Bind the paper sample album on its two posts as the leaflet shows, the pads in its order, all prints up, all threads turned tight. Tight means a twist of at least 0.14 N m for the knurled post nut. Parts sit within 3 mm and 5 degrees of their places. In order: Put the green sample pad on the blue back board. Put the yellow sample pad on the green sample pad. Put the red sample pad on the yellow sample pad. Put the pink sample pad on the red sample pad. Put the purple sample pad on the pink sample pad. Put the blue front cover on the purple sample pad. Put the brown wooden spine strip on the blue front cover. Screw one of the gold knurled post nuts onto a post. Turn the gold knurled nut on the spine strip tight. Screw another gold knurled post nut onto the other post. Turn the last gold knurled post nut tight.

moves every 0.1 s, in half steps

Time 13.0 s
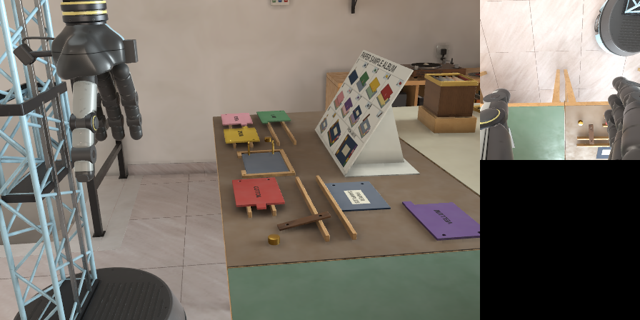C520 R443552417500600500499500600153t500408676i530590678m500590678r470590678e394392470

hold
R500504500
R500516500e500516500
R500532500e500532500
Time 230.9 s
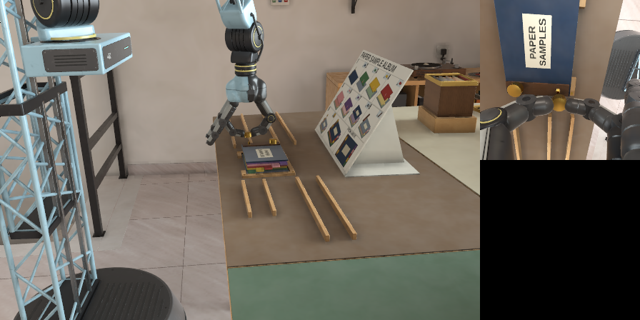C520 R497597574500600500401500486015t500479657i530608671m500517659r470608670e461427529

R495504538500466500500e514512509
hold
hold
hold
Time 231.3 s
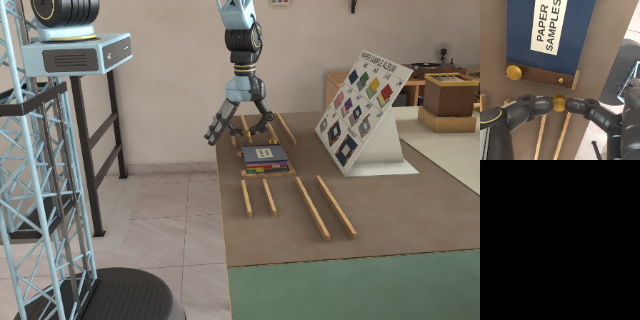C520 R497598577500600500403500476015t500479657i530608671m500517659r470608670e463428530

hold
R500498500500500500500
R500498498
R500500498
hold
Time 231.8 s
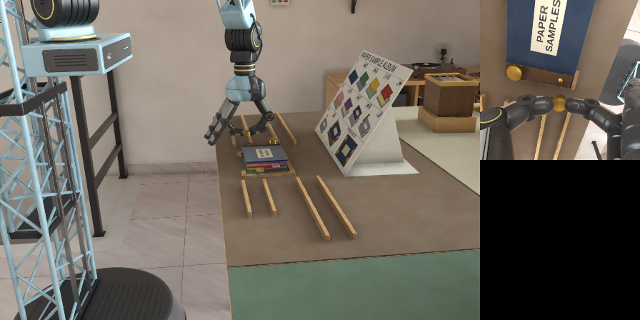C520 R497597577500600500403500476015t500479657i530608671m500517659r470608670e463428530

hold
hold
Ri500506496m500474484r500506496
hold
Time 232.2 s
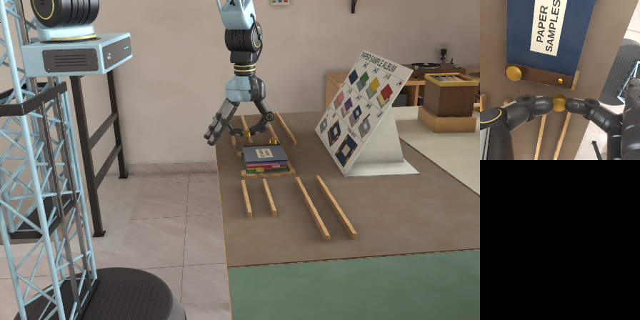C520 R497598577500600500403500476015t500479657i530610669m500517659r470610669e463428530

Ri500506496r500506496
Ri500506495r500506495
Ri500506495r500506495
Ri500508493r500508493
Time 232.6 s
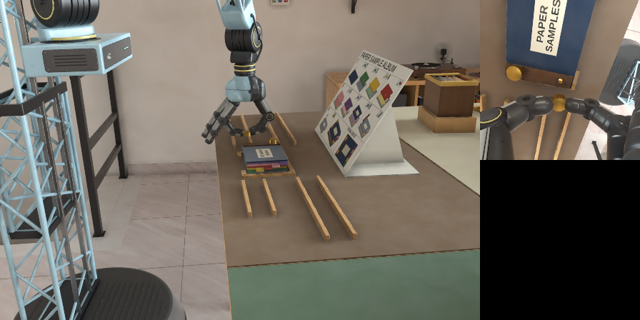C520 R497598577500600500403500476015t500479657i530617664m500517659r470617664e463428530

Ri500511491r500511491
hold
hold
R504502483
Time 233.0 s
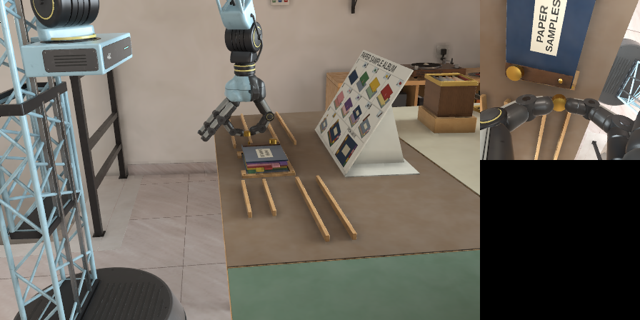C520 R497598577500600500403500476015t500479657i530626656m500517659r470626656e463428530

R506506466
R506512464
R503516479
R502516491
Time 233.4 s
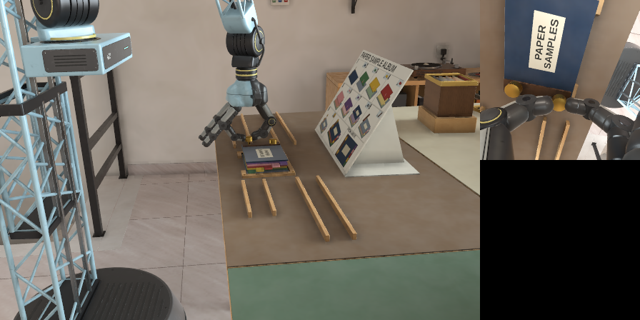C520 R498600571500600500403500476015t500479657i530626656m500517659r470626656e462430526

R501514498
hold
R500502500
hold
hold
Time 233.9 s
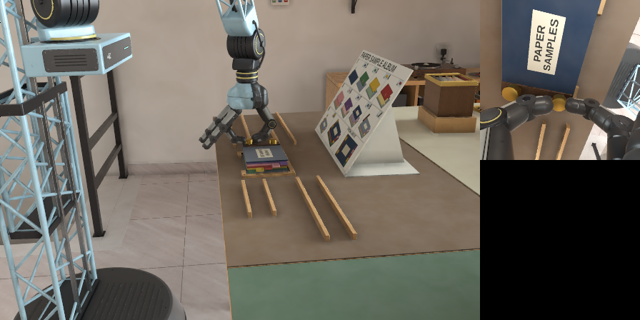C520 R498601571500600500403500476015t500479657i530626656m500517659r470626656e464431526

R500500500500534500500
R500500502500570498500
R502502501500590498500e508484535
R502500501500592500500
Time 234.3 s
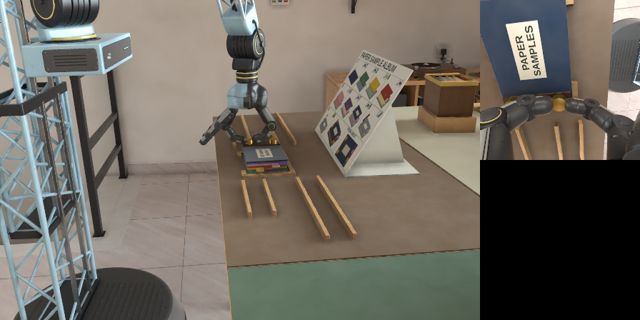C520 R498602571500600500401500516015t500479657i530626656m500517659r470626656e465429531

R502500500500594500500
R502502501500594498500
R502500501500596498500
R504500499500598500500
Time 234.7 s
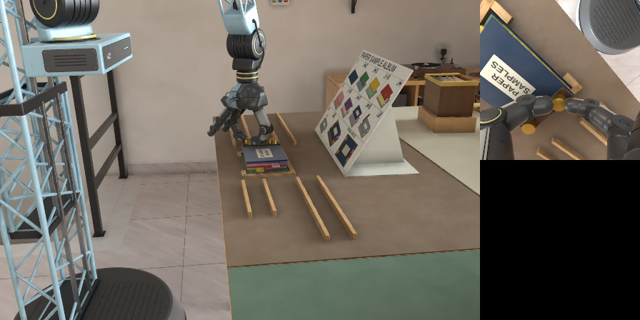C520 R498602571500600500433500574015t500479657i530626656m500517659r470626656e466426540

R504500499498600500500
R504500499498604500500
R504500499498610499500
R504500499498618499500
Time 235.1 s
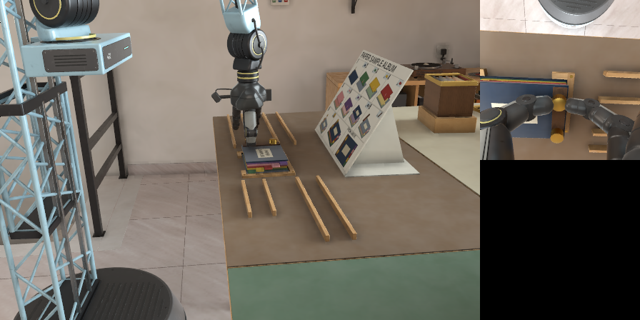C520 R499602571500600501502499600015t500479657i530626656m500517659r470626656e468422551

R504500499498620500500
R504500499498620500500
R501502498498620500500
R502500500498622500500
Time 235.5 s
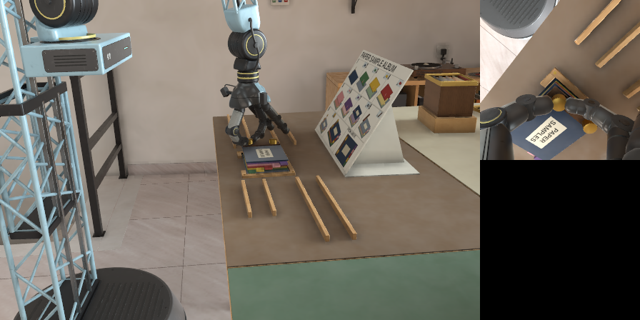C520 R499602571500600500578500563015t500479657i530626656m500516659r470626656e470421563

R502500500498622500500
R501502498500622500500
R500502500500620500500
R500500500498620500500
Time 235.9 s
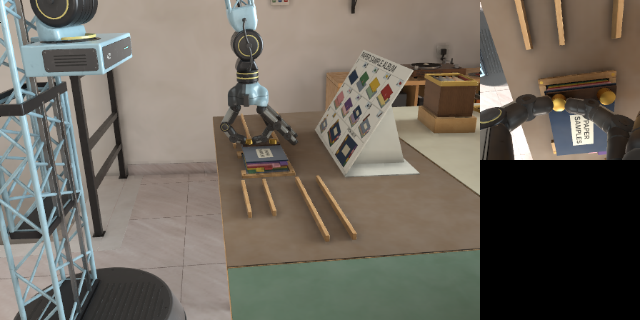C520 R499602570501600501598499481015t500478657i530626656m500516659r470626656e471420569

R500500500499620502500
R498500500500622500500
R498502500500622500500
R498502500500620500500
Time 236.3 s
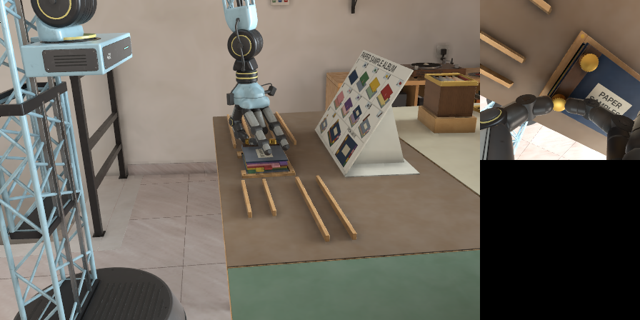C520 R498602570501600500548499412015t500479657i530626656m500516659r470626656e472420577

R499500502500620502500e503502528
R499500502500620502500
R499502502500620500500
R499502504500620500500
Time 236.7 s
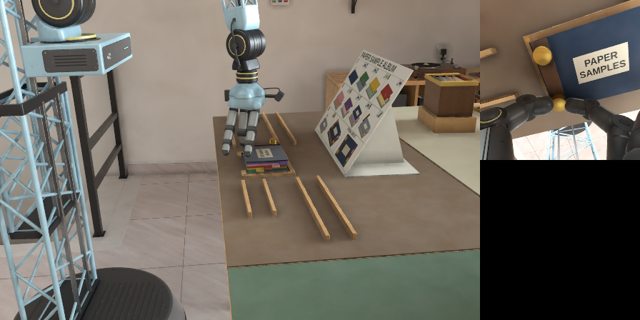C520 R498602571500600500464500407015t500479657i530626656m500517659r470626656e472421584

R499500504500622500500
R501500504500620500500
R501502504500618500500
R500502502500616500500
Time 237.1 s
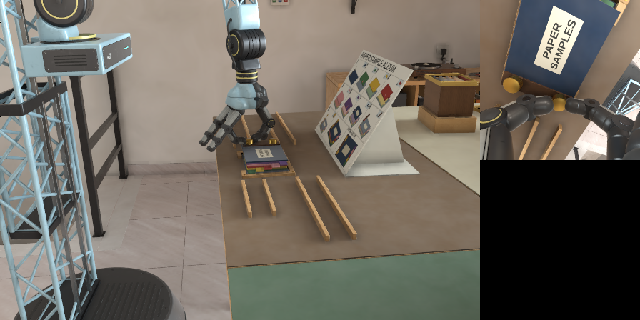C520 R498602571500600500406500467015t500479657i530626656m500517659r470626656e473422595

R500500502500610498500
R500500502500604498500
R500500502500582500500
R500500502500544500500
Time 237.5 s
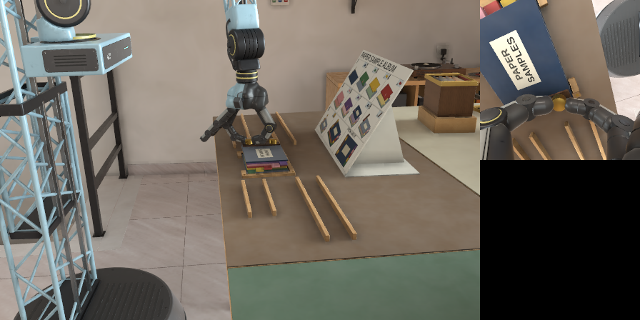C520 R498602571500600500408500539015t500479657i530626656m500517659r470626656e473426607

hold
R500500500
hold
Rt500509496m500485492
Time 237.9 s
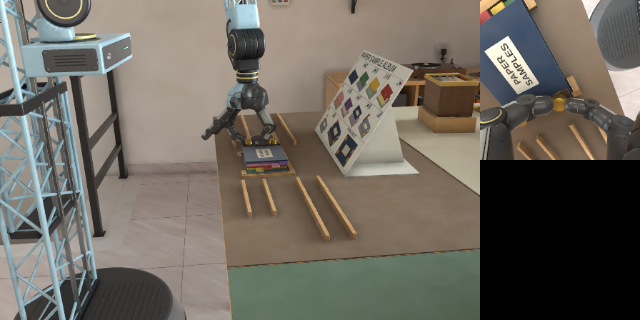C520 R498602571500600500410500544015t500479657i530626656m500517659r470626656e473426608

Rt500501500m500498500
Rt500499500m500500501
Rm500501500
Rt500499499
Rm500500499
Rt500496499m500504499
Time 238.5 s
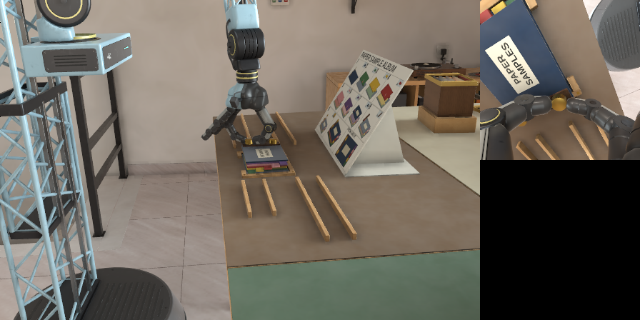C520 R498602572500600500410500544019t500476657i530626656m500519660r470626656e473426608

Rt500492500i500499500m500509500r500499501
Ri500499501m500509500
Rt500497501m500505501
R500500500t500500501
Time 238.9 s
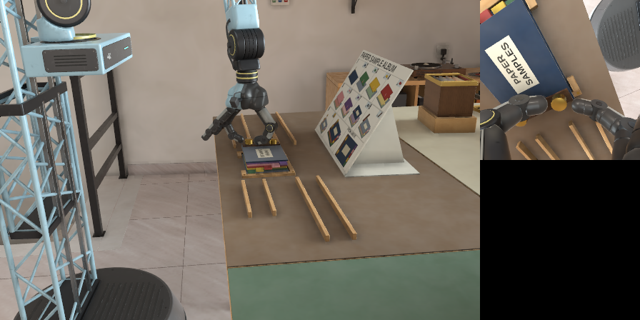C520 R498602572500600500410500543034t500470657i530626656m500527660r470625656e473426608

hold
Rt500501500m500499500
Rt500501500
R500500500500482500500
R500498498500444500500
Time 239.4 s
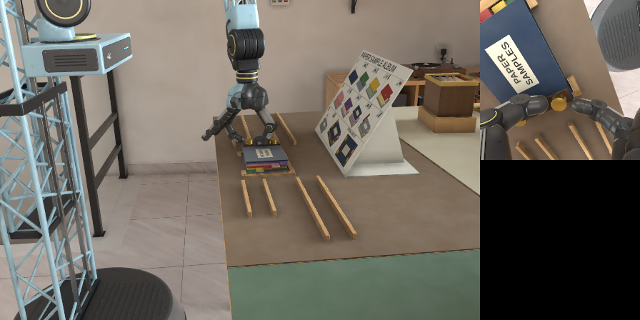C520 R498602572500600500408500540033t500471658i530625657m500527660r470625657e473426607

R501496498500412500500
R501496496500394500500e497480437
R501496498500386502500
R502498500500382502500
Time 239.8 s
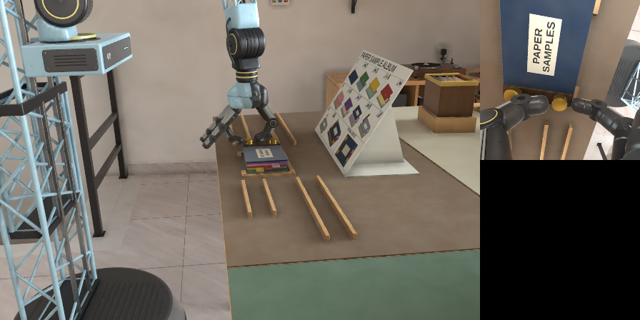C520 R498601571500600500404500470032t500472658i530625657m500526660r470625657e472422596

R502498500500380502500
R500498498502380500500
R501498498502380500500
R502498500500380500500
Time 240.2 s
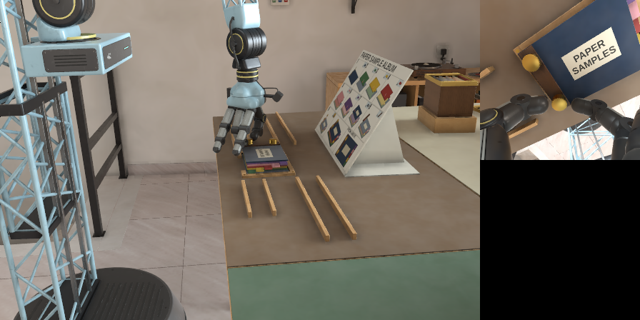C520 R499601570500600500461500408032t500472658i530625657m500526660r470625657e472420585

R502498501500380502500
R500500502500380502500
R500500498502380500500
R500500498502380500500
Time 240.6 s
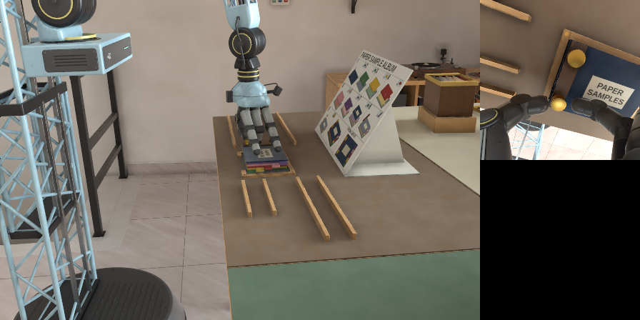C520 R499601571500600500546500411032t500472658i530625657m500526660r470625657e471419578

R500500500500380500500
R500500502500380502500
R500500502500380502500
R500500500500380500500
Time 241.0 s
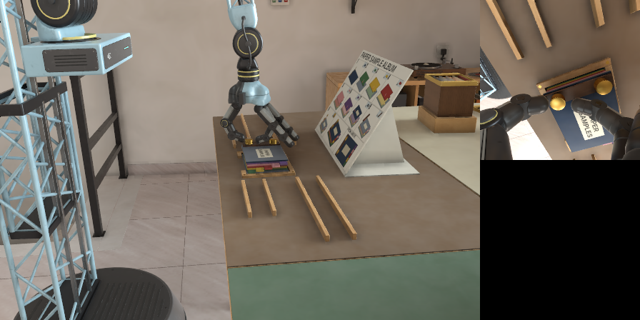C520 R499601571500600500598500478032t500472658i530625657m500526660r470625657e470419572

R500500500502380500500
R500500502502380501500
R500500498500382500500e494504450
R498500500500382500500
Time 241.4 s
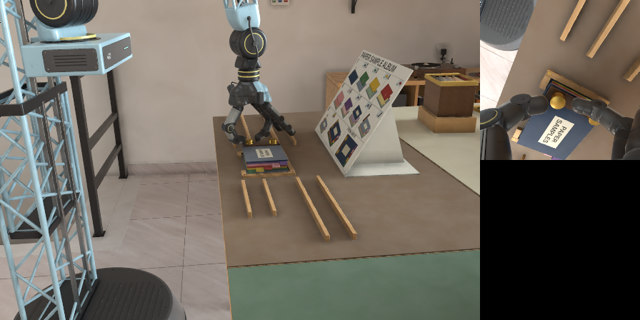C520 R499601571500600500580500560032t500472658i530625657m500526660r470625657e470420563

R498500500500380500500
R500500500500380500500
R500500498502380500500
R498500500502386501500
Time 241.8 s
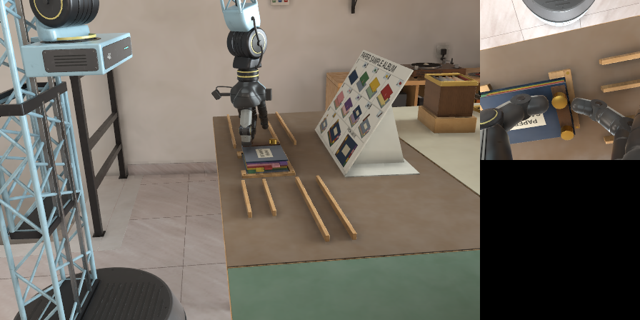C520 R499601571500600500505500600032t500472658i530625657m500526660r470625657e468422552

R498500499500392500500
R500502498500398500500
R498502500500400500500
R500502498502404500500
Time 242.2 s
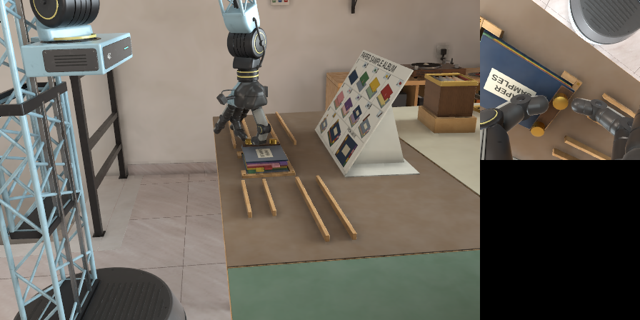C520 R499601571500600500435500576032t500472658i530625657m500526660r470625657e466425540

R500502498502406500500
R500502500500408500500
R498504500500408500500
R500504498500410500500
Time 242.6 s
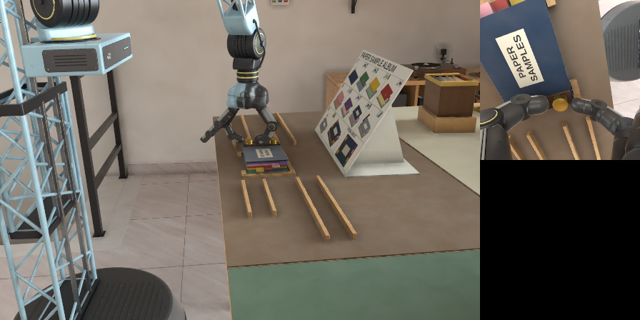C520 R498601571500600500402500519032t500472658i530625657m500526660r470625657e464429531

R500504498500412500500e495524460
R500504502502440500500
R501504504500474500500
R502502501500494500500t500498501
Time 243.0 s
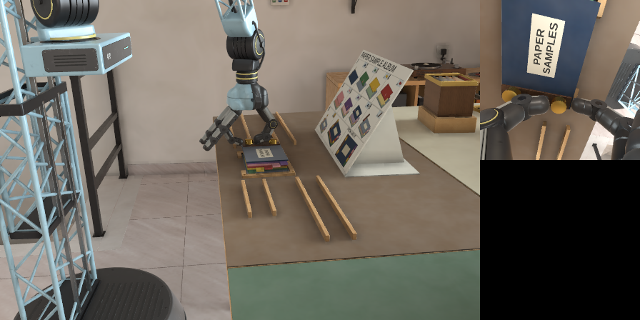C520 R498602570501600500403501476031t500473657i530625657m500526660r470625657e463432525

hold
Rt500497501
Rt500499501m500499500
R500498502t500504500m500496500
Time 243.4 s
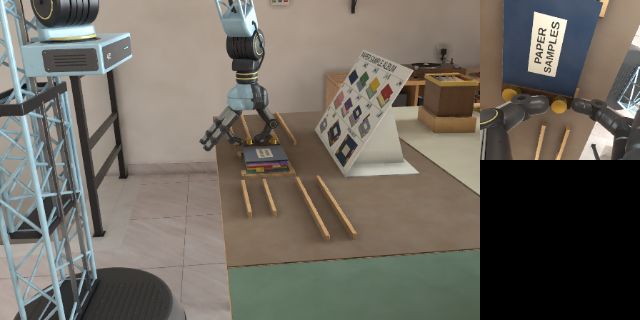C520 R498602570501600500403501475031t500472658i530625657m500526660r470625657e463432525

R499496504t500505500m500495500
Rm500495500
Rt500503500m500495500
Rt500503500m500495500
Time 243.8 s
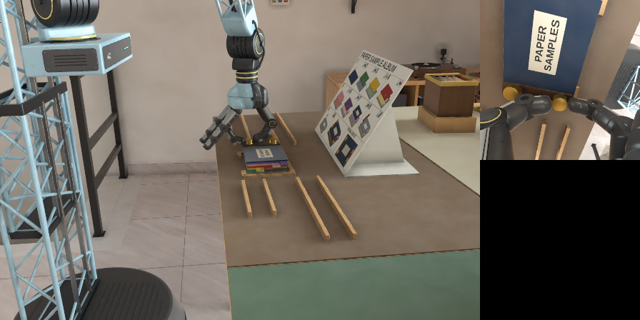C520 R498601571500600500403500475021t500476658i530625657m500521660r470625657e463432525

Rt500498500m500495500
R500500500t500500499m500497499r500499501
Rt500507496i500497503m500487493r500496503
Rt500514492i500493506m500478486r500493506
Rt500516491i500491507m500475484r500493506
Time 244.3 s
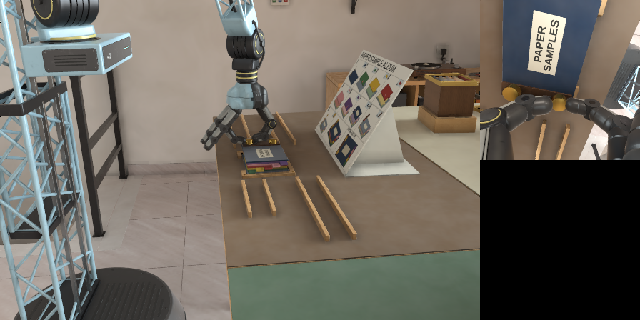C520 R498601571500600500403500475016t500478657i530622659m500517659r470621660e463432525

Ri500504496r500505495
hold
hold
hold
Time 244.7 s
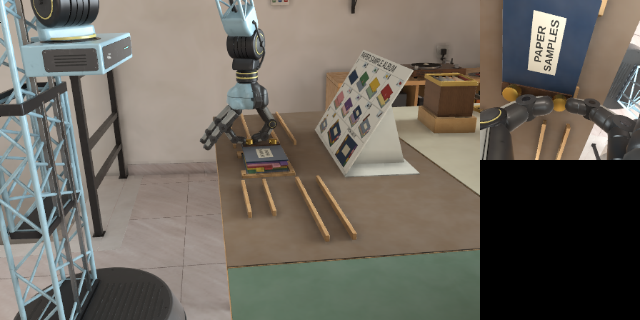C520 R498602571500600500403500475015t500479656i530625656m500517659r470625656e463432525

hold
hold
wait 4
R500498500500536500500
R500500502500572500500
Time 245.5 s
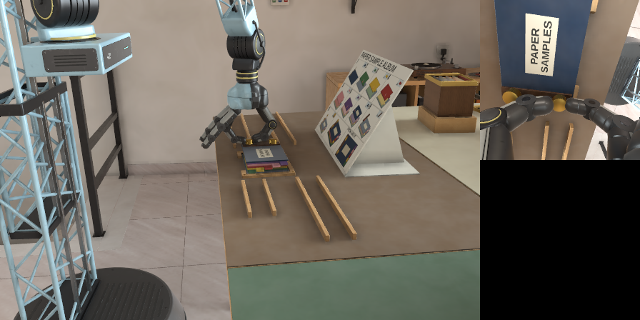C520 R498602571500600500400500491015t500479656i530626656m500517659r470626655e464431526

R502500501500590500500
R502500501500592500500
R502500501500594500500
R502500501500594500500e508484543
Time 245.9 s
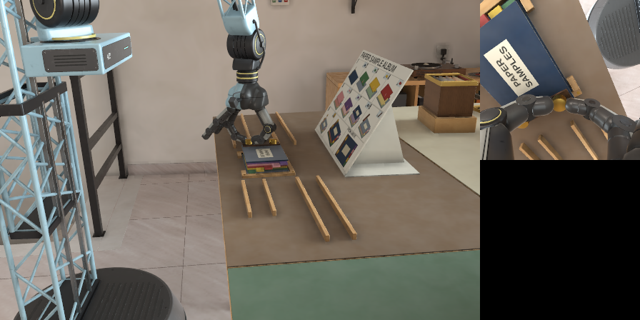C520 R498602571500600500416500554015t500479656i530626655m500517659r470626655e465428534

R502500501500596500500
R502500501498598500500
R502500501498602500500
R504500501498604500500e510484557
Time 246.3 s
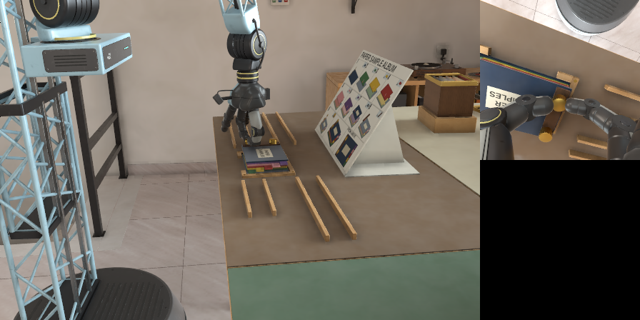C520 R498602571500600500473500596015t500479656i530626655m500517659r470626655e467424545

R504500499500610498500
R504500499498618499500
R504500499498622500500
R504500499498622500500
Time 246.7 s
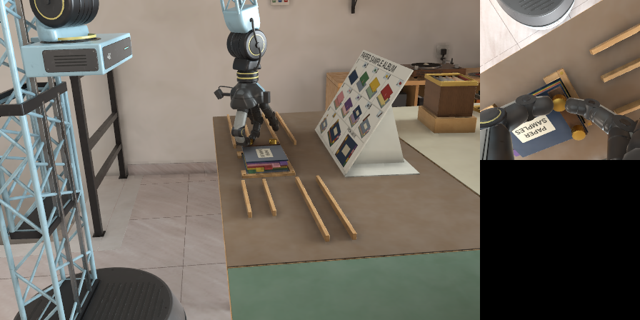C520 R499602571500600500553500585015t500479656i530626655m500517659r470626655e469422557

R504500499500620500500
R502500500498620500500
R502500500498622500500
R502500500498622500500
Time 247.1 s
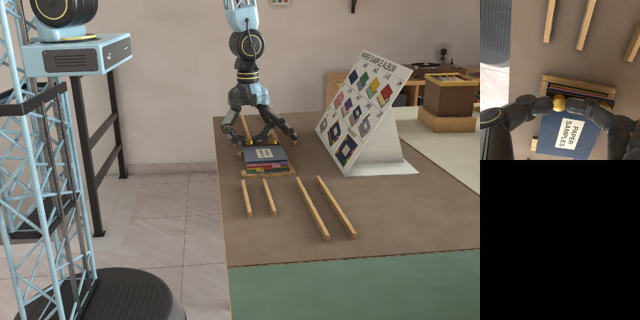C520 R499602571500600500599500513015t500479656i530626655m500517659r470626655e471420566

R502500500500622500500
R500500500500620500500
R500500500500620500500
R500500500500622502500
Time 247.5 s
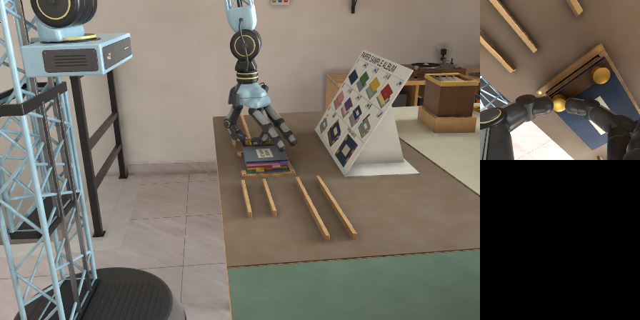C520 R499602571501600500574500433015t500479656i530626655m500517659r470626655e471420573

R500500500500622502500
R500500500498622500500
R499500502498622500500e504502534
R499500502500622500500
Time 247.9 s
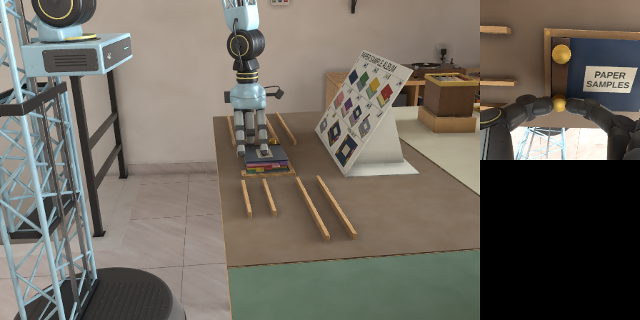C520 R498602571500600500496500400015t500479656i530626655m500517659r470626655e472420580

R499500502500622500500
R499500502500622500500
R499500504500620500500
R500500502500620500500
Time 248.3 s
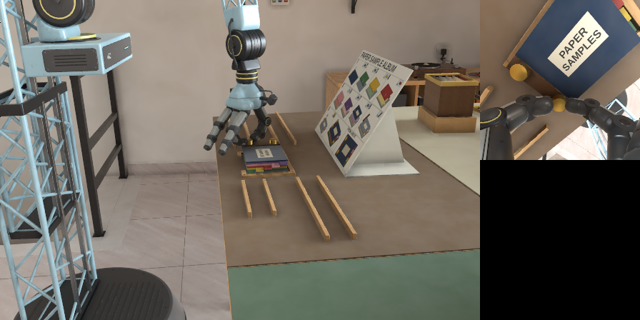C520 R498602571500600500421500439015t500479656i530626655m500517659r470626655e473421587

R500500502500618500500
R501500504500616500500
R500500502500612500500
R500500502500608500500
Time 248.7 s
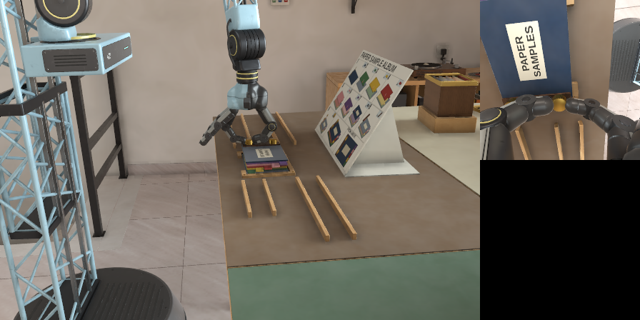C520 R498602571500600500401500517015t500479656i530626655m500517659r470626655e473424600

R502500501500582498500
R502500501500542498500
hold
hold
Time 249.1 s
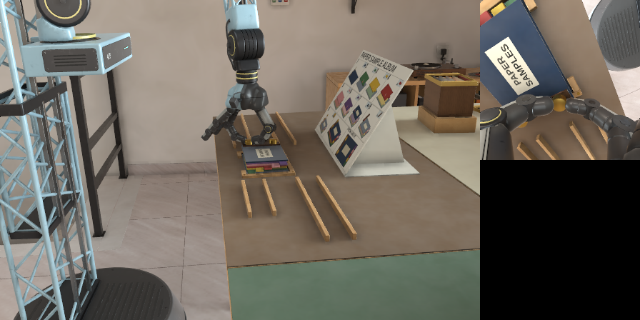C520 R498602571500600500410500544015t500479656i530626655m500517659r470626655e473425606

Rt500511494m500481489
R500500502500498500500t500504498m500493497
Rt500499500m500499500
R500500502m500501500
Rt500499500
R500500500t500499500
Rt500497500m500502500
Rt500493500m500507500r500500501
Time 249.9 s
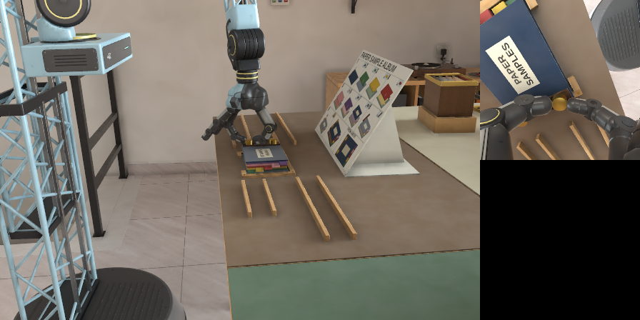C520 R498602571500600500410500544021t500476656i530626655m500520660r470626655e473425606

Rt500493501i500499501m500509500r500499501
Rt500496501m500506500
Rt500499501m500502500r500499501
hold
hold
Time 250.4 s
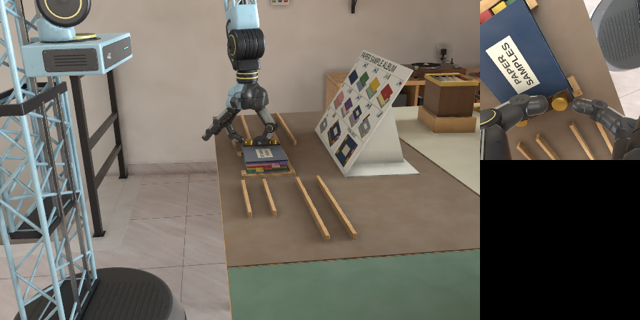C520 R498602571500600500410500544033t500471657i530625656m500527660r470626656e473425606

Rr500499501
R500500500500494500500
R500498500500458500500
R500496498500418500500
R501496496500396500500
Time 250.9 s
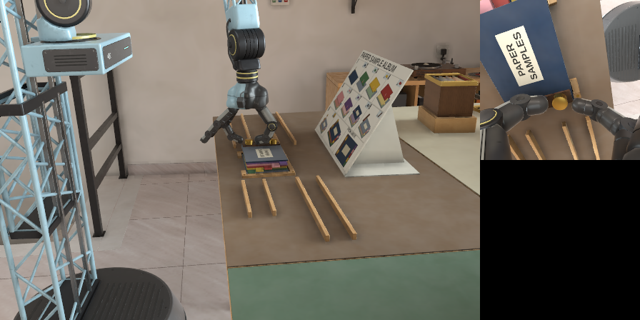C520 R498602571500600500401500516033t500471658i530625656m500527660r470625657e473424602

R501496496500388502500
R502496500500384502500
R502498500500380502500
R501498498502380500500
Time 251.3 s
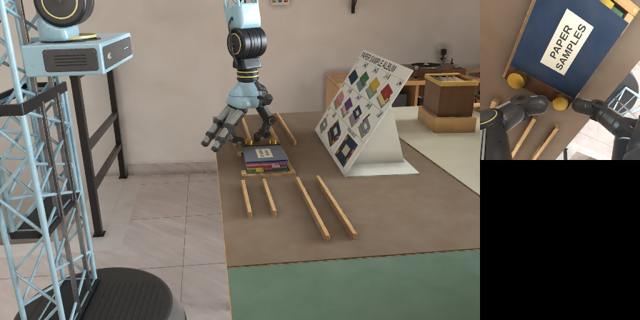C520 R498601571500600500421499438033t500471657i530625656m500527660r470625657e472421591

R501498498502380500500
R500500500500380500500
R500500502500380500500
R500500502500380500500
